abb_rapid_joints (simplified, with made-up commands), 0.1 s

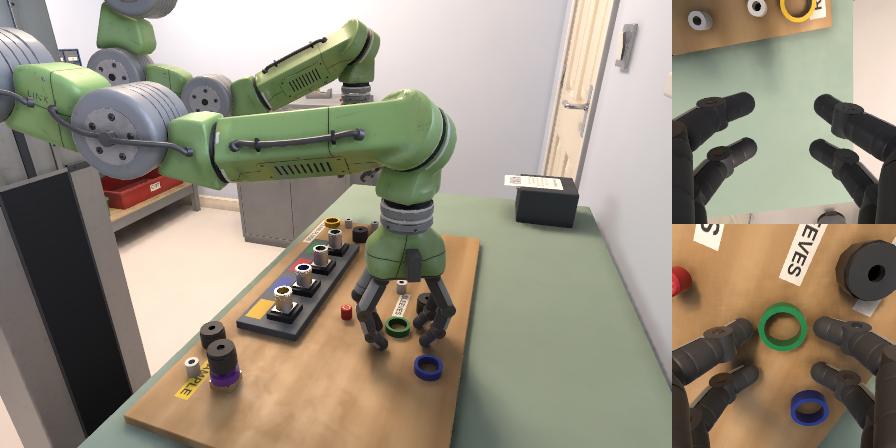R joints -14 40 18 38 141 117 130, 643 -58 27, 0 0 -100, 91 41 0, 40, tips 18 -28 147, 18 28 146, -18 28 146, -18 -27 146. L joints 21 -22 83 53 63 -152 31, 453 340 108, 0 0 -100, -98 19 0, 40, tips 18 28 147, 18 -28 147, -18 -28 146, -18 28 147. Torso joints 737. Base. Camera 729 -501 374, -33 85 -40, 94 35 -2
T_ROB_R: MoveAbsJ [-13.9,40.3,17.6,37.6,140.6,117.4,130.4], v10, fine, tool0;
T_ROB_R: g_MoveTo 40.2;
T_ROB_R: Set_thumb [18.5,-28.2,146.7];
T_ROB_R: Set_index [18.4,28.1,146.5];
T_ROB_R: Set_middle [-18.4,27.6,146.5];
T_ROB_R: Set_ring [-18.4,-27.3,146.5];
T_ROB_L: MoveAbsJ [21.1,-21.6,82.7,53.2,63.4,-151.7,31.2], v10, fine, tool0;
T_ROB_L: g_MoveTo 39.6;
T_ROB_L: Set_thumb [18.4,27.6,146.5];
T_ROB_L: Set_index [18.4,-27.9,146.6];
T_ROB_L: Set_middle [-18.4,-27.8,146.5];
T_ROB_L: Set_ring [-18.4,27.7,146.7];
Set_torso [737.4];
Set_base [0.0,0.0,0.0];

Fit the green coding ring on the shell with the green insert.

T_ROB_R: MoveAbsJ [-13.9,40.3,17.6,37.5,140.6,117.4,130.4], v10, fine, tool0;
T_ROB_R: g_MoveTo 33.2;
T_ROB_R: Set_thumb [18.5,-22.2,146.7];
T_ROB_R: Set_index [18.4,22.6,146.5];
T_ROB_R: Set_middle [-18.4,22.6,146.5];
T_ROB_R: Set_ring [-18.4,-21.8,146.5];
T_ROB_L: MoveAbsJ [21.1,-21.5,82.7,53.1,63.4,-151.7,31.2], v10, fine, tool0;
T_ROB_L: g_MoveTo 39.7;
T_ROB_L: Set_thumb [18.4,27.5,146.4];
T_ROB_L: Set_index [18.4,-28.6,146.5];
T_ROB_L: Set_middle [-18.4,-27.6,146.5];
T_ROB_L: Set_ring [-18.4,27.3,146.2];
Set_base [0.1,0.1,0.0];
